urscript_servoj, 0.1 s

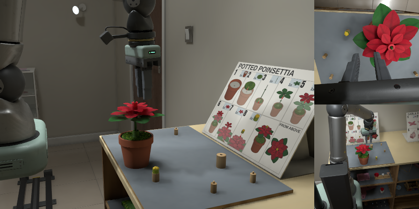R joints 17 7 -18 117 6 55 -45, 384 -220 1039, 5 2 -100, -12 99 2, 25. Torso joints 506. Base. Camera 154 -940 1178, 34 92 -22, 94 -35 -1
servoj([0.2989, 0.1205, -0.3155, 2.0412, 0.1015, 0.9616, -0.7922])
rq_move(197)
set_torso([0.506])
set_base([0.000, 0.000, 0.0000])

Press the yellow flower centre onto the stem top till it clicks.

servoj([0.3634, 0.1798, -0.3155, 2.0066, 0.1618, 0.9424, -1.0383])
